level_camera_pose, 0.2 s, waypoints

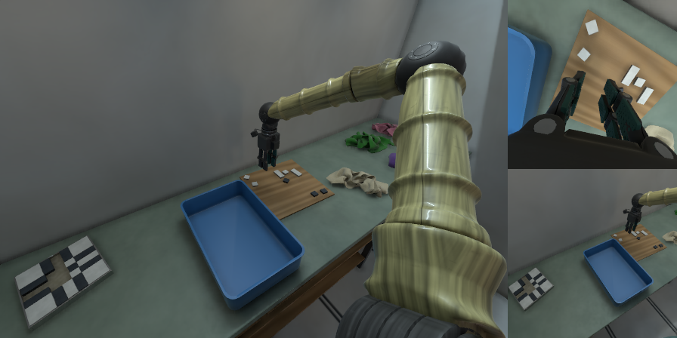R 59 560 795, -1 100 0, 77 1 64, 36. Base. Camera 706, 0 60 80, 100 0 0
R515640449499600500577501564036 B500500500

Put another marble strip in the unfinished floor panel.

R526642455500600500578500563036
